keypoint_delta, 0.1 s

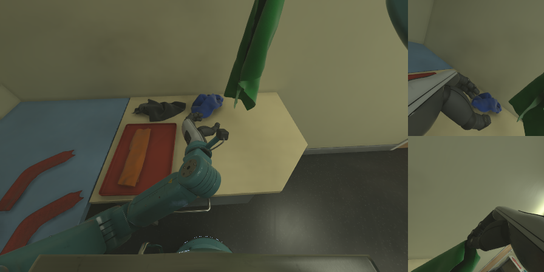R 143 -13 468, 29 87 41, 49 -50 71, 0, tips 14 40 126, 21 48 125, 5 48 124. L 12 348 338, 53 37 76, 82 1 -57, 50, tips 15 -14 124, 21 -79 125, 4 -80 125. Base. Head 0 52. Camera 1360, 0 78 62, 100 0 0

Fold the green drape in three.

R500500500t504530487i498483492m500494496 L500500500504500497496500503t500500500i500500500m500500500 B500500500 E500500
